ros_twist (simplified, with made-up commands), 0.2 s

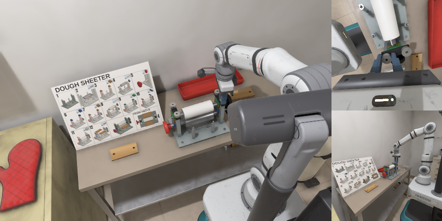R 410 19 932, -1 0 -100, 98 -21 0, 25. Base. Camera -227 367 1697, 65 -11 -75, -28 -95 -10

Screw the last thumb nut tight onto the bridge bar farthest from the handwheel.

twist: {linear: {x: 0.001, y: -0.001, z: -0.017}, angular: {x: 0.00, y: 0.00, z: 0.00}}
gripper: {position: 0.000}
cmd_vel: {linear: {x: 0.000, y: 0.000}, angular: {z: 0.00}}
